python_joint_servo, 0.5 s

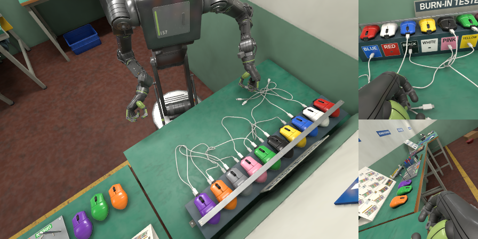R joints -24 12 -14 128 -55 -55 140, 407 -259 106, 92 16 -35, 17 -99 -1, 10, tips 17 29 107, 18 65 108, 6 43 74, -10 40 66, -22 39 59. L joints -38 47 14 135 22 -53 78, 350 328 75, 30 -40 -87, -80 -60 0, 10, tips 18 -29 107, 17 -65 108, 7 -44 75, -10 -40 66, -21 -39 60. Torso joints 456. Base. Camera 861 -127 855, -48 7 -87, 24 97 -5
right.servo_j([-0.427, 0.213, -0.243, 2.237, -0.960, -0.956, 2.448])
right.gripper.move(0.010)
right.move_thumb(0.017, 0.029, 0.107)
right.move_index(0.018, 0.065, 0.108)
right.move_middle(0.006, 0.043, 0.074)
right.move_ring(-0.010, 0.040, 0.066)
right.move_little(-0.022, 0.039, 0.059)
left.servo_j([-0.655, 0.826, 0.251, 2.348, 0.381, -0.929, 1.356])
left.gripper.move(0.010)
left.move_thumb(0.018, -0.029, 0.107)
left.move_index(0.017, -0.065, 0.108)
left.move_middle(0.007, -0.044, 0.075)
left.move_ring(-0.010, -0.040, 0.066)
left.move_little(-0.021, -0.039, 0.060)
torso.move(0.456)
base.move(0.000, 0.000, 0.000)

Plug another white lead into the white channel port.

right.move_thumb(0.017, 0.029, 0.106)
right.move_index(0.018, 0.064, 0.108)
right.move_little(-0.021, 0.039, 0.059)
left.servo_j([-0.654, 0.826, 0.249, 2.349, 0.381, -0.931, 1.357])
left.gripper.move(0.011)
left.move_little(-0.021, -0.039, 0.059)
base.move(-0.001, -0.002, -0.143)
